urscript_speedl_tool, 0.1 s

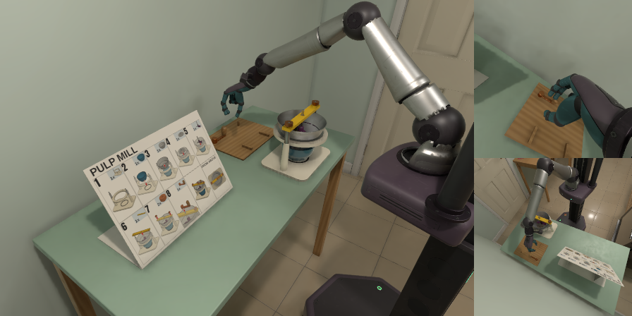R -11 549 1140, -7 99 -10, -85 0 52, 32, tips 15 23 125, 24 70 126, 6 70 125, -10 41 66, -22 39 59. Base. Camera 719, 1 56 83, 100 -1 0

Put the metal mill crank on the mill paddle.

speedl(in_tool([0.014, 0.200, 0.099, -0.01, -0.27, 0.18]), a=5)
rq_move(170)
set_thumb([0.000, 0.000, 0.000])
set_index([0.000, 0.000, 0.000])
set_middle([0.000, 0.000, 0.000])
set_ring([0.000, 0.000, 0.000])
set_little([0.000, 0.000, 0.000])
set_base([0.000, 0.000, 0.00])
